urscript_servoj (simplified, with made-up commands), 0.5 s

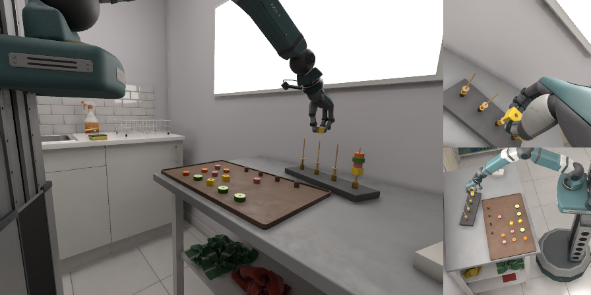R joints 1 59 72 13 0, 775 8 213, -1 0 -100, 100 -1 -1, 20, tips 16 29 124, 23 64 125, 6 64 126. Torso joints 845. Base. Camera 185 -549 257, 37 92 -16, 93 -37 2
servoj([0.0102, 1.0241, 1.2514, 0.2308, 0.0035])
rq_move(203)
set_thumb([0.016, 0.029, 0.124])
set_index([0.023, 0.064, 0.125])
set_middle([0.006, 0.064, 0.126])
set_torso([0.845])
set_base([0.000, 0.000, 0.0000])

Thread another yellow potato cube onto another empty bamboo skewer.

servoj([0.0584, 1.2045, 0.8905, 0.3966, 0.0003])
rq_move(243)
set_thumb([0.016, 0.037, 0.123])
set_index([0.024, 0.062, 0.125])
set_middle([0.006, 0.059, 0.124])
set_base([0.000, 0.000, 0.0005])
